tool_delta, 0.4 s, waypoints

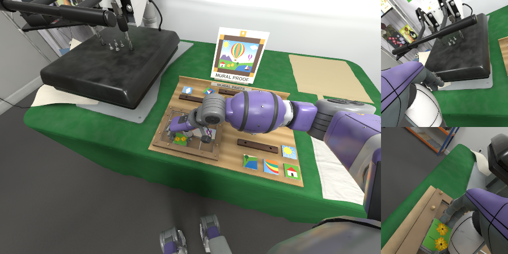R -40 490 265, 0 100 1, -97 0 24, 47, tips 15 16 124, 24 78 125, 6 78 125, -10 43 56. L -303 112 120, 0 100 0, 28 0 -96, 96, tips 15 12 123, 21 -106 124, 4 -106 125, -13 -107 122. Base. Head -16 57. Camera 519, 0 84 55, 100 0 0

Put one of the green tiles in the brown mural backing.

R500500499500500500502t499499500i500501500m500501500r500499500 L500500500 B500500500
